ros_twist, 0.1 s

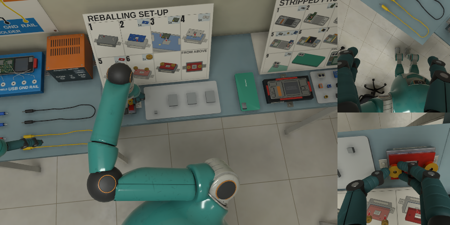R 501 -166 52, 1 1 -100, 51 86 1, 14, tips 0 -16 144, 12 14 146, -12 16 146. L 468 194 274, 0 0 -100, 0 -100 0, 126, tips 0 75 145, 12 -74 147, -12 -74 147. Base. Camera 161 -96 987, 23 -16 -96, -58 -81 0

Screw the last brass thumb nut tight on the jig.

right_twist: {linear: {x: -0.002, y: 0.004, z: 0.007}, angular: {x: -0.03, y: -0.01, z: -2.06}}
right_gripper: {position: 0.000}
right_thumb: {thumb_x: 0.000, thumb_y: 0.000, thumb_z: 0.000}
right_index: {index_x: 0.000, index_y: 0.000, index_z: 0.000}
right_middle: {middle_x: 0.000, middle_y: 0.000, middle_z: 0.000}
left_twist: {linear: {x: 0.000, y: 0.000, z: 0.000}, angular: {x: 0.00, y: 0.00, z: 0.00}}
left_gripper: {position: 0.126}
left_thumb: {thumb_x: 0.000, thumb_y: 0.000, thumb_z: 0.000}
left_index: {index_x: 0.000, index_y: 0.000, index_z: 0.000}
left_middle: {middle_x: 0.000, middle_y: 0.000, middle_z: 0.000}
cmd_vel: {linear: {x: 0.000, y: 0.000}, angular: {z: 0.00}}
